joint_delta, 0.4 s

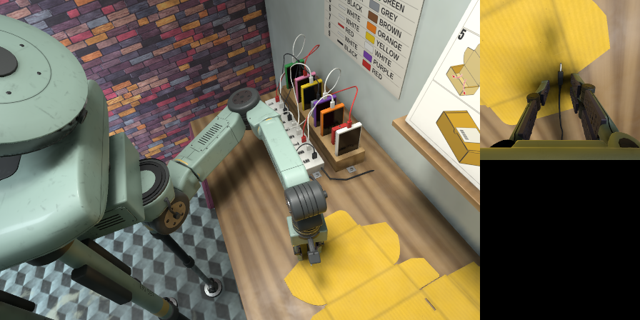R joints -39 93 82 132 82 94 9, 541 -159 22, 0 1 -100, -98 22 0, 38. Torso joints 597. Base. Camera 426 -463 798, 3 66 -75, 94 -28 -20

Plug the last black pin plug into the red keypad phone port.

R499499501502502499499468 B500500500
